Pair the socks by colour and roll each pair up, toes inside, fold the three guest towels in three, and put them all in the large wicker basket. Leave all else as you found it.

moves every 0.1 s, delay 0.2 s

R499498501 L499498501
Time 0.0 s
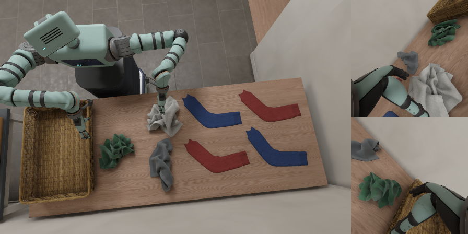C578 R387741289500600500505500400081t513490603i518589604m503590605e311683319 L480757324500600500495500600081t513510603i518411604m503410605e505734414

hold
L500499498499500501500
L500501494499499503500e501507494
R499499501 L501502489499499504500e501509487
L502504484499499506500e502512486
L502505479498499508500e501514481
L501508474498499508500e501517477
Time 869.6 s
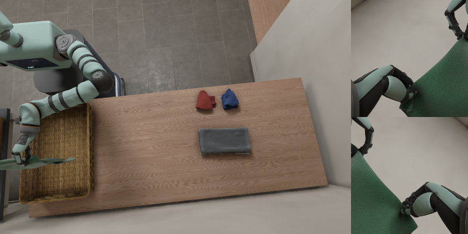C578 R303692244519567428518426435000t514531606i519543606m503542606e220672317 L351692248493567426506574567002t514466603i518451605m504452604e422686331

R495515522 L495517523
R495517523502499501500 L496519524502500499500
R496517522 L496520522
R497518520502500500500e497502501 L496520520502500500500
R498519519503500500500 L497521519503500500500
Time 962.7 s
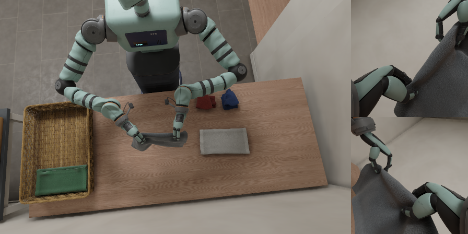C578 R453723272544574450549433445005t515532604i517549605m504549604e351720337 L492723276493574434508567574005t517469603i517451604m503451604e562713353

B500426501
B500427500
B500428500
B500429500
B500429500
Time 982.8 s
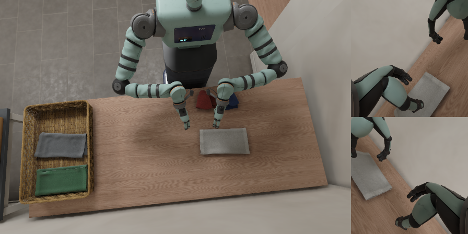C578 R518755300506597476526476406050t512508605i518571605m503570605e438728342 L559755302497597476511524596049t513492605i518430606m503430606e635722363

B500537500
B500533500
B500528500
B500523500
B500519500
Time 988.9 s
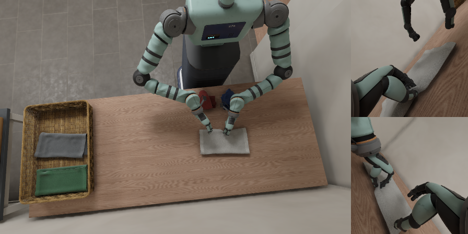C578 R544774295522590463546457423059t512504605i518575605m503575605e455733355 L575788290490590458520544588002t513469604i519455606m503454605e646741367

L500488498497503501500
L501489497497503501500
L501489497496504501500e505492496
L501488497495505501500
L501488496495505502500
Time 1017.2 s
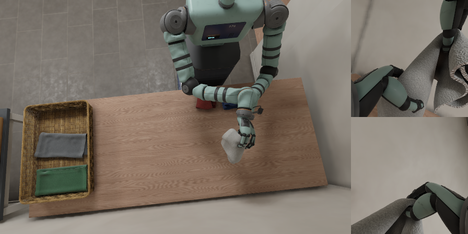C578 R569705267486567427488426434005t512532603i518549605m504549605e518728341 L579734270442534426429523566052t513492605i518428606m503427605e631752372

Lt500498500i500502500m500503500
Li500501500m500501500
Lt500492500i500504500m500502500
Lt500499500i500501500m500501500
Lt500495500i500504500m500503500
Lt500499500i500502500
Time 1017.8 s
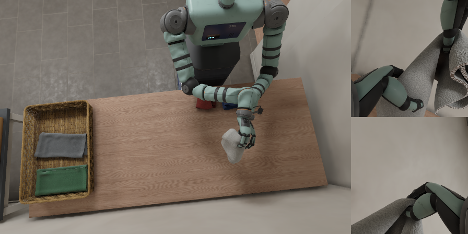C578 R569705267486567427488426434005t512532603i518549605m504549605e518728341 L579734270442534426429523566046t513488605i517431606m504429605e631752372

Lt500498500m500501500
Lt500492499i500506500m500503500
Lt500498500i500504500m500505500
Lt500497500m500502500
L500499501t500492499i500506499m500504499
Lt501485497i500510498m500505499
Lt501484496i500511498m500507499
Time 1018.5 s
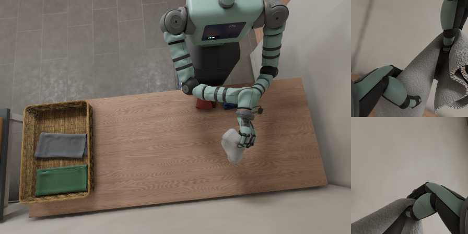C578 R569705267486567427488426434005t512532603i518549605m504549605e518728341 L579734270442534426429523566035t513483604i517437606m504435605e631752372

Lt501488497i500509498m500507499
Lt501492498i500506499m500506499
Lt500494499i500505499m500505499
L500498501i500505499
Lt500494499i500506499m500503500
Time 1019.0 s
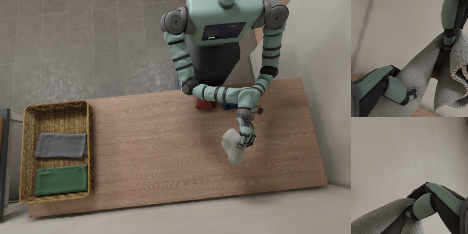C578 R569705267486567427488426434005t512532603i518549605m504549605e518728341 L580734270442534426429523566009t514467601i517448604m504443604e631752373

Lt500494498m500504500
Lt501493498i500507499
Lt501492497i500507498m500505499
Li499508498
L500498501t500491497i499508497m500505499
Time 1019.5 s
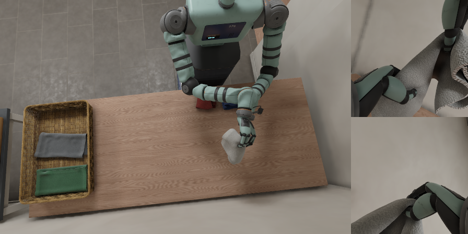C578 R569705267486567427488426434005t512532603i518549605m504549605e518728341 L580734270442534426429523567006t514467602i518449605m504446605e631752372

hold
hold
Li500508497
Lm500505498
hold
Lt501490496
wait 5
R497499502500499500500 L500498501499500497500
R495500503500497500500 L500498501499501494500
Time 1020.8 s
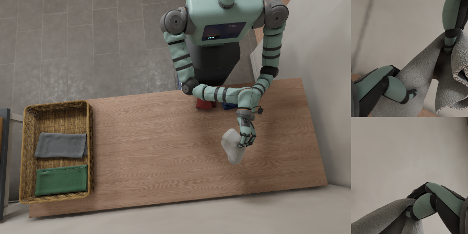C578 R569705267486567427488426434005t512532603i518549605m504549605e518728341 L580734270442534426429523567005t514466602i518450605m503447605e631752372

R493501503501495500500 L500498502499503492500
R492502503501493500500 L501497503499504490500t501490497
R491503503501493500500 L502497503498503489500
R491503504501493500500 L501497503498503489500e514490495
R492503504500492499500e477502497 L501496503499504488500i500509497
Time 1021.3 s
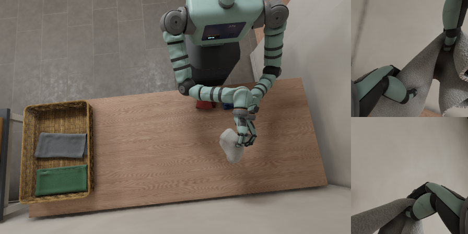C578 R567706268492568427494426433005t512532603i517549605m504549604e511731341 L581734271444541428436534569005t514466602i518450605m503447605e636749371

R492503505500492499500e475499496 L502497504499504488500
R492503505501493500500 L501497504498504489500
R492503505501493500500 L501496504498504489500t500490496
R492503505501492500500 L501496504499503488500
R492503505501492500500 L501496505499503488500
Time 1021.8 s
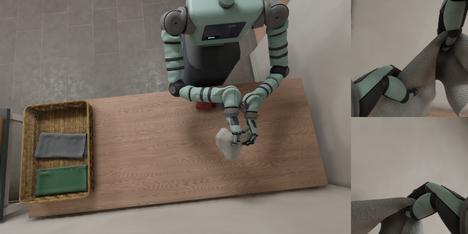C578 R563709270503569427503427432005t513532603i517549605m504549604e499733341 L582734272449550430450549572005t515466603i518450605m503447605e644744369

R493504505501493500500 L500496505498504489500
R493504506501493500500 L500497505498504489500
R493504506501492500500 L501496505499504489500
R493503506500492500500 L500495505499504489500
R493504506500492500500 L501494506498504488500e511485495
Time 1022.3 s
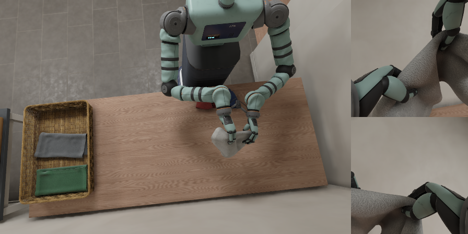C578 R559712272513570430513428431005t513532603i517549605m504549604e488734342 L583733274457559432467560573005t515466603i518450605m503447605e649739368

R494505507501492500500 L501494506498504488500e511485495
R494504507501492500500e479496502 L500493507499503489500e509486495
R494504508501492500500e478495503 L500493507499503489500
R494505508501492500500 L500491507498504488500
R494505508501492500500 L500491508499504488500
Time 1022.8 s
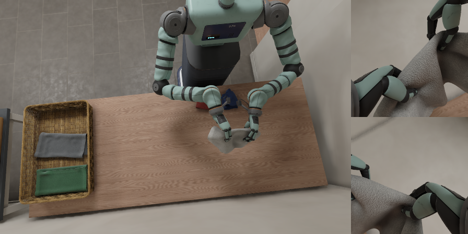C578 R556715275524570433524429434004t513532603i517549605m504549604e477734344 L584730277466566433486567573005t515466603i518450605m503448605e655731366

R494505508500492500500 L500491509499504489500
R495505509500492501500 L500491509498504489500
R495505509501492501500 L499490509498504489500
R495505509501492500500 L500490508499503489500
R496503508501493500500 L500491507499502491500
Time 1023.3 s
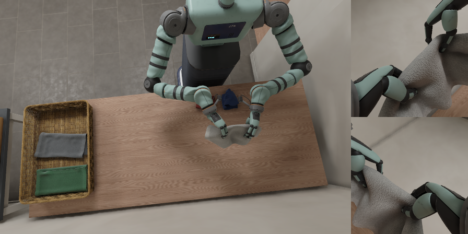C578 R554719280533571438534430437004t514532603i517549605m504549604e466732347 L584727281477570433506570571005t516466603i518450605m503448605e660723365

R497502506501495500500 L500493506499502494500
R498500504 L500496504500502497500
hold
Li499509497
hold
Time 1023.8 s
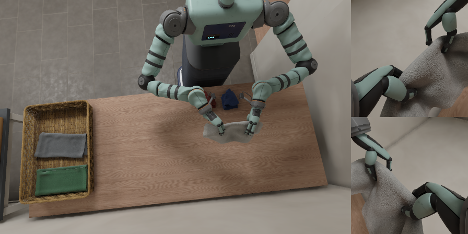C578 R552721283538572442540431440004t514532603i517549605m504549604e462731349 L584724284483572433518569570005t516466603i518450605m503448604e661719364

hold
hold
R501498501 Lm501504499
hold
hold
hold
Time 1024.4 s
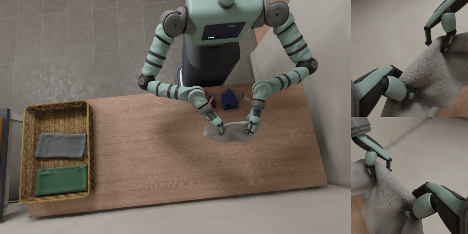C578 R553721283538572442540431440004t514532603i517549605m504549604e462731348 L584724284483572433518569570004t516466603i518450605m504448605e661719364

Lm500504498
hold
hold
hold
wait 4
L500498501499501499500
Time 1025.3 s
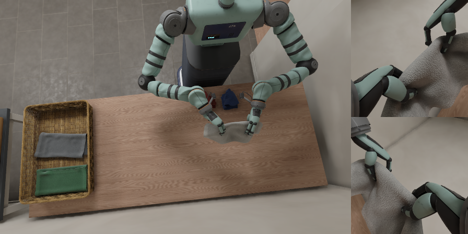C578 R553721282538572442540431440004t514532603i517549605m504549604e462731348 L584724284483572433518569570004t516466603i518450605m504449605e661719364

R500499501499499500500 L500498501499502500500
L501498501499504500500
L501498500499506500500
R499498501499499499500 L501498500500506500500
L502498501500506500500
L501497501499506500500e507491502
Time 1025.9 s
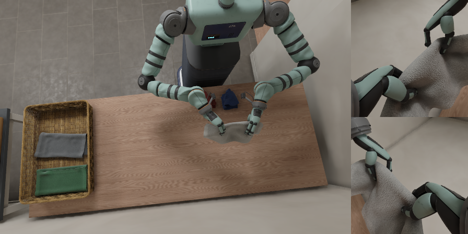C578 R553721282539572442540430441004t514532603i517549605m504549604e461731349 L584724283478571433523570567004t516466603i518450605m504449604e664717365

R499499501499500500500 L501497501499506501500
R499499501499499500500 L501498500499507501500
L502498500499507500500
R500498501499499499500 L502498501500506500500t498489496
L501498501500506500500
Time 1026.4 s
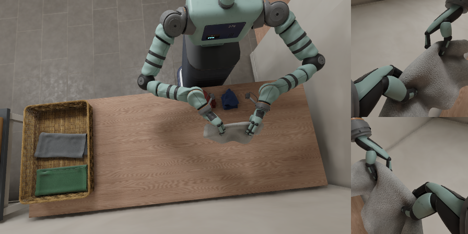C578 R552721282540571442541429442004t514532603i517549605m504549604e461731349 L585723283470570436530571563004t516466603i518450605m504449604e667713367

L500498500499506500500
R499499501499499500500 L501498500499506501500i499510497m500504499
L501498501499505500500
L500498501500503500500
hold
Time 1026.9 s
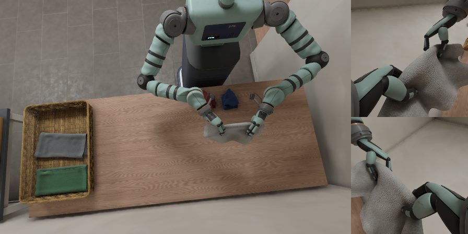C578 R552721282542569441541428444004t514532603i517549605m504549604e460731350 L585723283462569439537572559004t516466603i517450605m503449604e669710368

L500499501500501500500t498488495i500510496m500504498
hold
hold
hold
hold
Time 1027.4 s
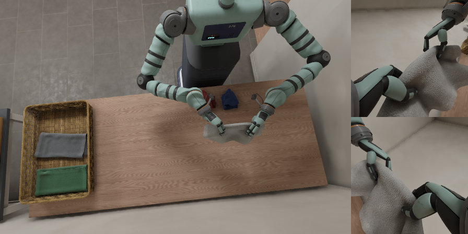C578 R552721282542569441541428444004t514532603i517549605m504549604e460731350 L585723283461570440538572558004t516466603i517450605m503450604e670710368

hold
L501498501
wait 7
B500499500
B500496500
B500491500
R497498500500500499500 B500485500
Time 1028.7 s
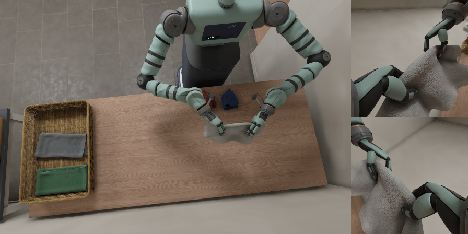C578 R552721282542569441541428444004t514532603i517549605m504549604e460731350 L586723282461569440538572558004t516466603i517450605m503450604e669710368

R496498500 B500480500
R496499501 B500476500
L497498502 B500471500
B500467500
B500463500
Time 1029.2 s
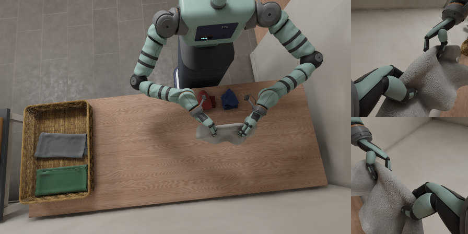C578 R540721281542569441540428444004t514532603i517549605m504549604e448731349 L573723281461570440538572558004t516466603i517450605m503450604e657710367

B500458500
B500454500
B500450500
B500447500
B500444500
